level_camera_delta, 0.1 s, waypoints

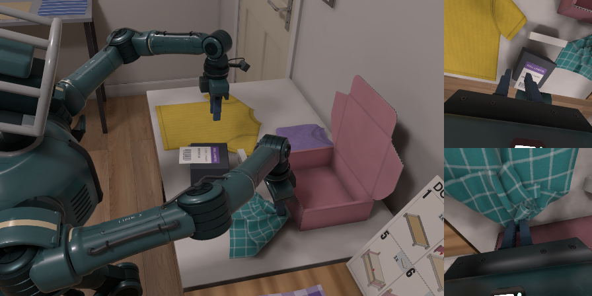R 176 796 772, 17 98 3, -23 1 97, 9. L 2 653 1005, 0 100 -1, 22 0 -97, 29. Base. Camera 830, 2 61 79, 100 -3 0

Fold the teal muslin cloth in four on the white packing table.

R500500500499500501521 L500500500500506500500 B500500500
